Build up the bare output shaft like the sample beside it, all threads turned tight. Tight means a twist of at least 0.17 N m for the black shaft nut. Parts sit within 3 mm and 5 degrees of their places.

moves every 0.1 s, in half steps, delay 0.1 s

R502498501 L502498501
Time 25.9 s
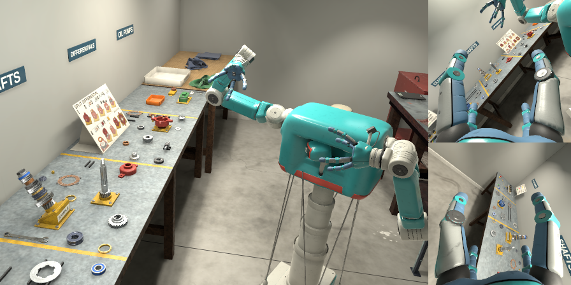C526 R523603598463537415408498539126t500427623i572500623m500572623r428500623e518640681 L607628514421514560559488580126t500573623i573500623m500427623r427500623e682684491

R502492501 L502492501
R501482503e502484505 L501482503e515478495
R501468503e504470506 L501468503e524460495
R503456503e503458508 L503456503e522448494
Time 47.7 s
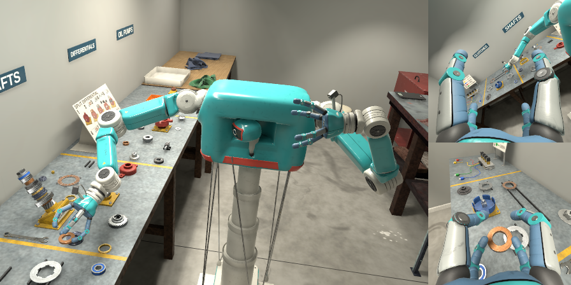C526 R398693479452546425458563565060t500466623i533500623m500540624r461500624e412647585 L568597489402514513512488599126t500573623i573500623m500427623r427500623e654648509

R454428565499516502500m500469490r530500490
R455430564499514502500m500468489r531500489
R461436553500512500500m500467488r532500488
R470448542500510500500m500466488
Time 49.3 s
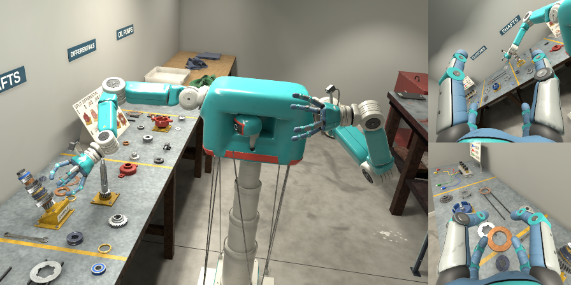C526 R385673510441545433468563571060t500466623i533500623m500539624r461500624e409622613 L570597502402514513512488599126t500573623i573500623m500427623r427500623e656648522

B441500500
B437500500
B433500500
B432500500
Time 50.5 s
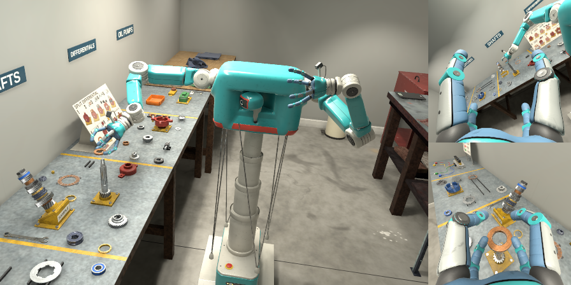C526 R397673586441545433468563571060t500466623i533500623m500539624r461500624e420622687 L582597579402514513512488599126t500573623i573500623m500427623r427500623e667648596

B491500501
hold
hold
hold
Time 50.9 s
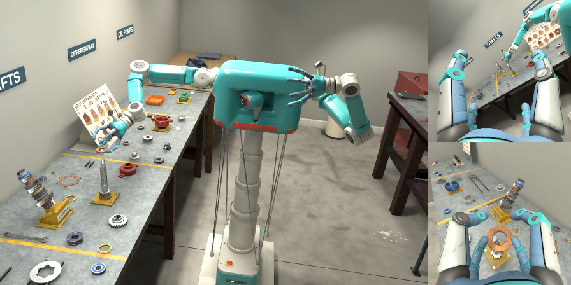C526 R398673589441545433468563571060t500466623i533500623m500539624r461500624e421622692 L582597582402514513512488599126t500573623i573500623m500427623r427500623e668648601

hold
hold
hold
hold
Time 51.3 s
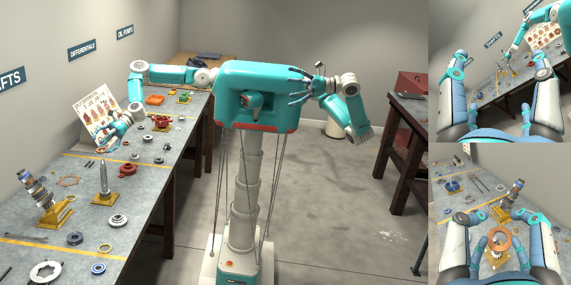C526 R398673589441545433468563571060t500466623i533500623m500539624r461500624e421622692 L583597582402514513512488599126t500573623i573500623m500427623r427500623e668648602

hold
hold
R502510494
R502524484
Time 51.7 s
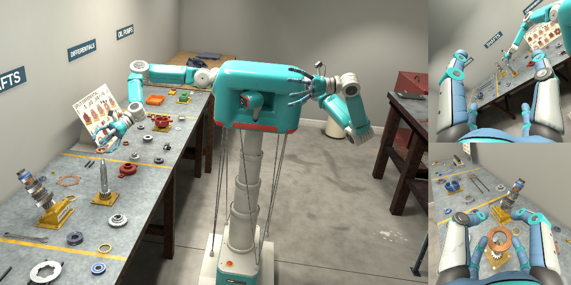C526 R398673589441545433468563571060t500466623i533500623m500539624r461500624e421622692 L583597582402514513512488599126t500573623i573500623m500427623r427500623e668648601

R502532486
R501534492
R501536498
R502536501
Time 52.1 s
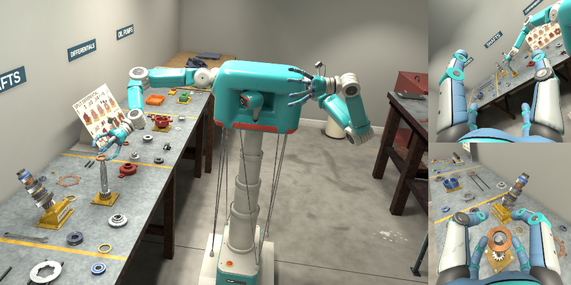C526 R398681586441545433468563571060t500466623i533500623m500539624r461500624e421629689 L583597582402514513512488599126t500573623i573500623m500427623r427500623e668648601

R500540500
R499544502
R501554503
R498564504
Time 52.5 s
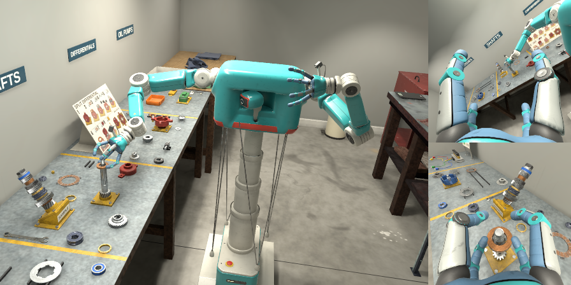C526 R398691586441545433468563570060t500466623i533500623m500539624r461500624e422637688 L583597582402514513512488599126t500573623i573500623m500427623r427500623e668648601

R497568503
R497568503
R497568503
R496566505
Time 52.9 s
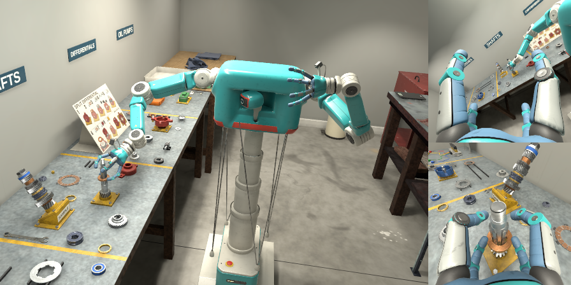C526 R399706586442545433468563570060t500466623i533500623m500539624r461500624e424647686 L583597582402514513512488599126t500573623i573500623m500427623r427500623e668648601

R496556505
R496544505502502501500
R495530502
R494520504
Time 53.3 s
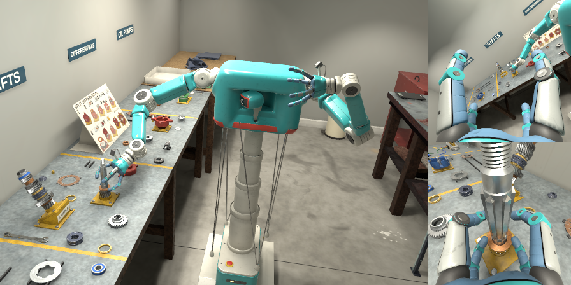C526 R399718586441546433468563571059t500466623i533500623m500539624r461500624e428656684 L583597582402514513512488599126t500573623i573500623m500427623r427500623e668648601

R496510505
hold
hold
R499498502500500500500
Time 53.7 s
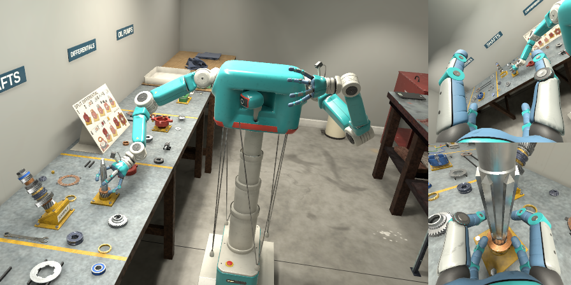C526 R399720586441546433468563571059t500466623i533500623m500539624r461500624e429658684 L583597582402514513512488599126t500573623i573500623m500427623r427500623e668648601

hold
hold
hold
hold
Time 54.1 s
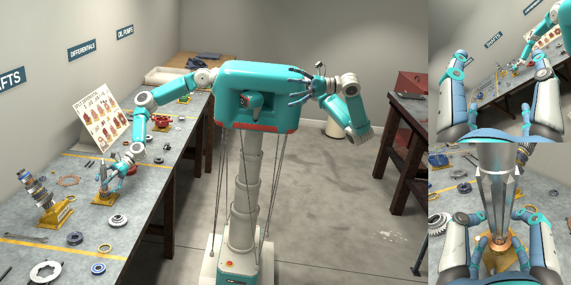C526 R399720586441546433468563571059t500466623i533500623m500539624r461500624e429658684 L583597582402514513512488599126t500573623i573500623m500427623r427500623e668648601

hold
hold
hold
Rt500498500i503500500m500462484r538500484
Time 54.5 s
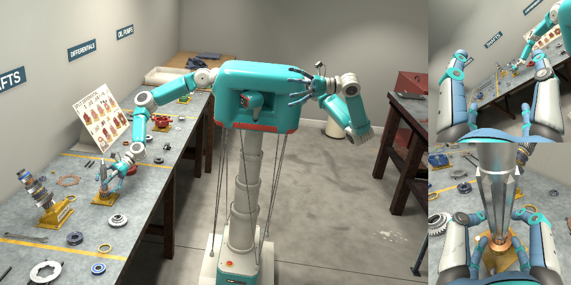C526 R399720586441546433468563571059t500466623i533500623m500539624r461500624e429658684 L583597582402514513512488599126t500573623i573500623m500427623r427500623e668648601

Rt500489500i511500500m500469488r531500488
R497496503t500483500i517500500m500476491r524500491
R494494504m500478492r522500492
Rm500480493r521500493
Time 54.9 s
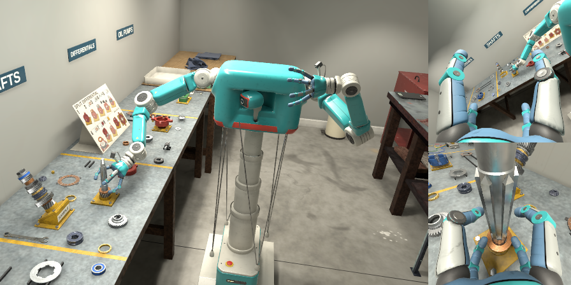C526 R399720586442546433468563571071t500454623i544500623m500539623r460500623e429658684 L583597582402514513512488599126t500573623i573500623m500427623r427500623e668648601

Ri504500500m500483495r520500494
Rm500485496r519500495
Rm500488497r518500496
Rm500490498r517500496
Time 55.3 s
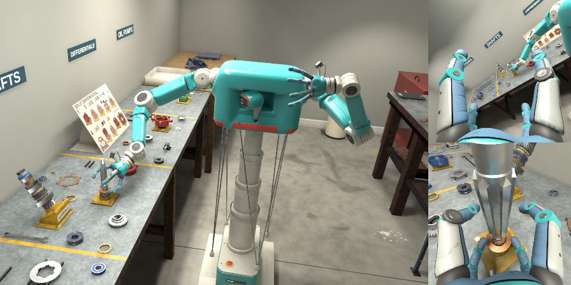C526 R398720586442546433468563571075t500449623i550500623m500538622r458500623e429658684 L583597582402514513512488599126t500573623i573500623m500427623r427500623e668648601

Rm500492498r515500497
Rm500494499r513500497
Rm500496499r512500498
Rm500498500r510500499
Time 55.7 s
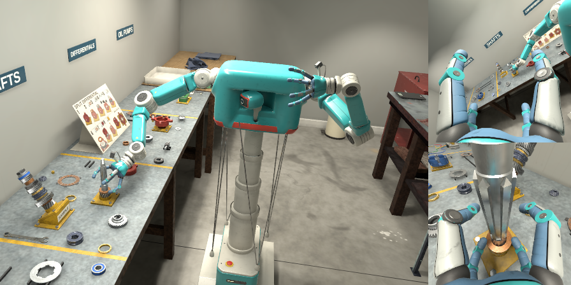C526 R398720586442546433468564571077t500449623i550500623m500539622r458500623e429658684 L583597581402514513512488599126t500573623i573500623m500427623r427500623e668648601

Rm500499500r508500499
Rm500501500r507500499
Rm500503501r505500500
Rm500504501r503500500
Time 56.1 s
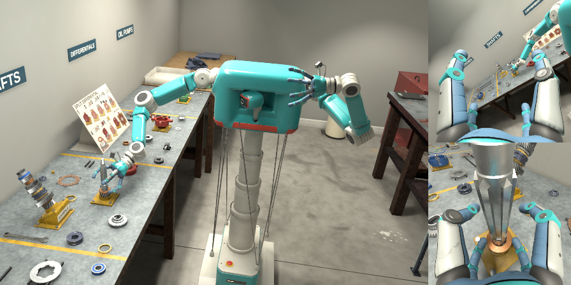C526 R399720585442546433468564570079t500449623i550500623m500541623r458500623e429658684 L583597582402514513512488599126t500573623i573500623m500427623r427500623e668648601

Rm500505500r502500500
Rm500506500r501500500
Rm500506500r499500500
Rr498500500
